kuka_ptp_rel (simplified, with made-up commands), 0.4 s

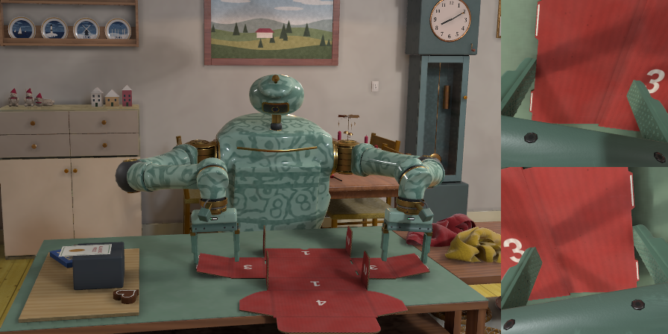R joints 104 45 -80 95 129 -116 96, 568 -222 29, 1 5 -100, -14 -99 -5, 91. L joints 106 35 -82 73 129 -118 69, 634 250 30, 0 -6 -100, -15 -99 6, 91. Torso joints 168. Base. Camera 2117 -384 545, -97 16 -18, 16 99 1

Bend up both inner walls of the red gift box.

R: PTP_REL {A1 0.20, A2 -0.21, A3 -0.04, A4 -0.26, A5 0.18, A6 -0.15, A7 0.05}
R: GRIP(90.0)
L: PTP_REL {A1 0.18, A2 -0.04, A3 -0.01, A4 -0.12, A5 0.21, A6 -0.19, A7 0.06}
L: GRIP(89.9)
